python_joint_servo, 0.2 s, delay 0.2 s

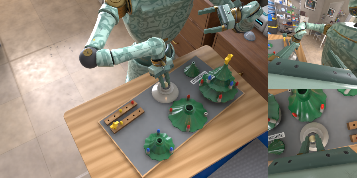R joints 93 46 -85 131 -151 100 38, 484 -140 82, 38 11 -92, 27 -96 -1, 21. L joints 53 29 -11 124 -89 98 -58, 383 82 308, -29 -94 -16, -96 29 3, 110. Torso joints 196. Base. Camera 1138 -502 1115, -54 17 -82, 36 93 -5
right.servo_j([1.627, 0.806, -1.489, 2.281, -2.641, 1.754, 0.671])
right.gripper.move(0.021)
left.servo_j([0.922, 0.510, -0.196, 2.168, -1.547, 1.706, -1.015])
left.gripper.move(0.110)
torso.move(0.196)
base.move(0.000, 0.000, 0.000)

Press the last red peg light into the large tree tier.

right.servo_j([1.634, 0.806, -1.485, 2.283, -2.634, 1.760, 0.669])
right.gripper.move(0.036)
